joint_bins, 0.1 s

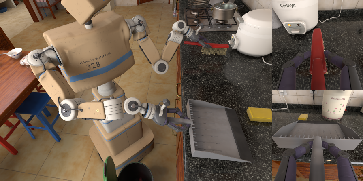R joints 64 -1 -48 63 -33 -28 142, 619 97 979, 62 67 -40, 73 -68 -1, 15, tips 0 -17 145, 0 15 146. L joints 33 4 67 136 8 -99 50, 296 653 985, 60 60 -53, 71 -71 1, 29, tips 0 23 145, 0 -23 146. Torso joints 444. Camera 852 -250 1557, -63 36 -69, 57 81 -10

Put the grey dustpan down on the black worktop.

126 125 126 119 130 130 124 0 128 128 128 128 128 128 134 119 136 125 136 137 109 29 128 128 128 128 128 128 128
